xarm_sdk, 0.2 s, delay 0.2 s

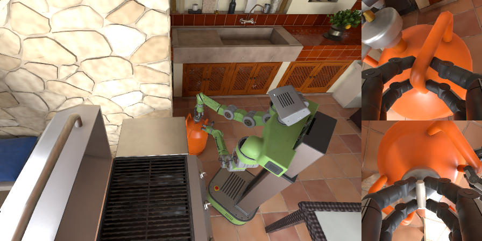R 670 -222 584, 0 0 -100, -93 37 0, 7, tips 18 -13 147, 18 10 146, -18 11 146, -18 -12 146. L 565 -202 510, 75 -35 -56, -62 -66 -42, 14, tips 18 16 145, 18 -14 145, -18 -18 145, -18 13 144. Camera 75 765 1860, 41 -49 -77, -75 -66 2
right.set_servo_cartesian([669.7, -221.6, 583.9, 179.8, 0.0, -112.0])
right.set_gripper_position(44)
right.move_thumb(18.3, -12.8, 147.0)
right.move_index(18.4, 9.7, 145.6)
right.move_middle(-18.4, 11.0, 146.2)
right.move_ring(-18.4, -11.5, 146.1)
left.set_servo_cartesian([565.4, -202.2, 509.6, -143.1, -45.7, -71.2])
left.set_gripper_position(97)
left.move_thumb(17.8, 16.2, 144.8)
left.move_index(18.4, -14.2, 144.9)
left.move_middle(-18.4, -17.6, 145.4)
left.move_ring(-18.4, 12.6, 144.2)

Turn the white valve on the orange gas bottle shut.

right.set_servo_cartesian([666.8, -219.9, 585.5, 179.7, 0.0, -130.3])
right.set_gripper_position(0)
right.move_thumb(18.4, 3.0, 140.0)
right.move_index(18.4, -5.8, 138.7)
right.move_middle(-18.4, -7.2, 137.2)
right.move_ring(-18.4, 6.6, 137.3)
left.set_servo_cartesian([564.3, -202.6, 510.3, -143.0, -45.9, -71.2])
left.set_gripper_position(1)
left.move_thumb(18.2, -1.4, 136.6)
left.move_index(18.4, 12.5, 130.6)
left.move_middle(-18.4, 12.8, 131.0)
left.move_ring(-18.4, -12.6, 131.2)
